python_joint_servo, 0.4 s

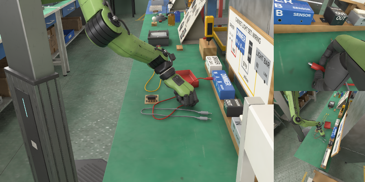R joints -34 46 95 -61 123, 250 -523 -1, 21 0 -98, -5 -100 -1, 5, tips 18 33 107, 18 61 108, 7 43 74, -10 40 66. Torso joints 838. Base. Camera -603 -1133 553, 63 65 -42, 70 -71 -6
arm.servo_j([-0.587, 0.805, 1.656, -1.070, 2.152])
arm.gripper.move(0.005)
arm.move_thumb(0.018, 0.033, 0.107)
arm.move_index(0.018, 0.061, 0.108)
arm.move_middle(0.007, 0.043, 0.074)
arm.move_ring(-0.010, 0.040, 0.066)
torso.move(0.838)
base.move(0.000, 0.000, 0.000)

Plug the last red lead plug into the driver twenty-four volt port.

arm.servo_j([-0.585, 0.801, 1.651, -1.067, 2.149])
arm.gripper.move(0.000)
arm.move_thumb(0.018, 0.037, 0.105)
arm.move_index(0.019, 0.054, 0.106)
